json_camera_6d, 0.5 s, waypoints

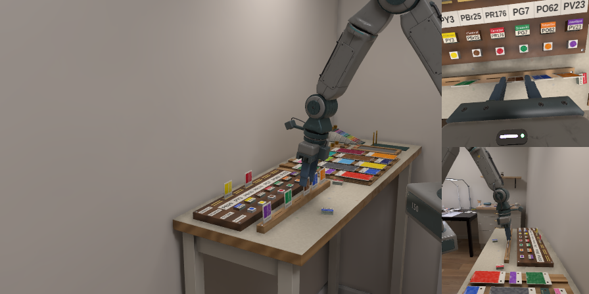R 251 95 1385, -12 93 34, 58 -22 79, 39. Base. Camera 491, -2 -97 -25
{"arm": {"position": [0.251, 0.095, 1.385], "rotation": [-0.810, -0.287, 0.512, 0.575, -0.216, 0.789], "gripper": 0.039}, "base": [0.000, 0.000, 0.000]}

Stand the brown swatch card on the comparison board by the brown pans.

{"arm": {"position": [0.246, 0.058, 1.377], "rotation": [-0.810, -0.287, 0.512, 0.575, -0.216, 0.789], "gripper": 0.035}, "base": [0.000, 0.000, 0.000]}
